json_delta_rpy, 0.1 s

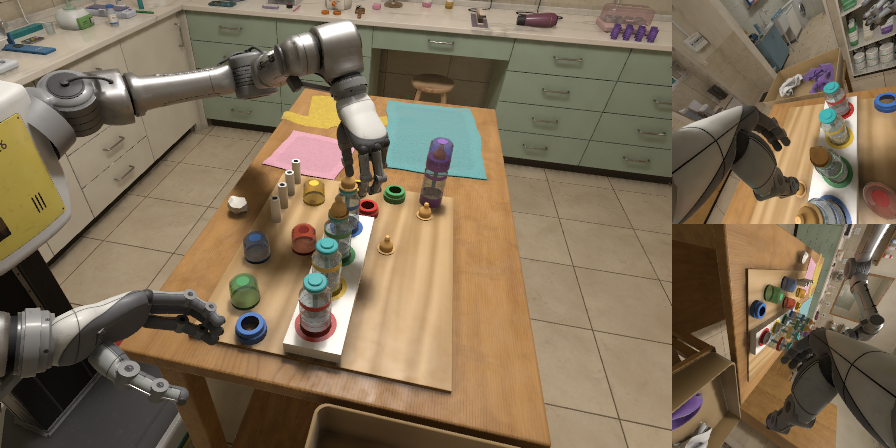R 618 -150 1053, 90 10 -42, -18 97 -16, 78, tips 11 4 134, 25 98 136, 6 98 135, -11 99 131. L 695 269 1068, 1 3 -100, -75 66 1, 49, tips 13 -18 134, 26 -83 135, 7 -84 135, -11 -44 70. Base. Camera 858 -357 1499, -24 73 -64, 94 33 2

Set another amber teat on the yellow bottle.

{"right": {"position": {"x": 0.3, "y": 0.5, "z": -0.1}}, "left": {"position": {"x": 11.4, "y": 18.9, "z": -5.5}, "rotation": {"roll": 0.9, "pitch": -0.6, "yaw": 3.2}, "grip": 0.48, "middle": {"middle_x": -1.0, "middle_y": 0.3, "middle_z": 0.0}}}
